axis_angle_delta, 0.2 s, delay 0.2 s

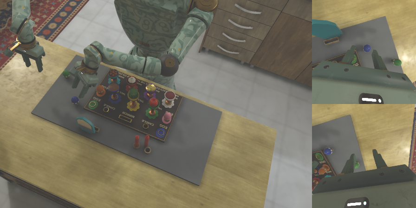R 569 -352 163, 13 -1 -99, -1 -100 1, 50. L 582 -135 131, 43 -27 -86, -52 -85 1, 50. Base. Camera 1069 330 1096, -50 -12 -86, -37 92 9

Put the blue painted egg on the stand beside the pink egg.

right position: 0.0 0.0 0.0
left position: 0.8 -3.0 -5.2; rotation: -0.47 -0.58 0.67 1.1
base: 0.0 0.0 0.0
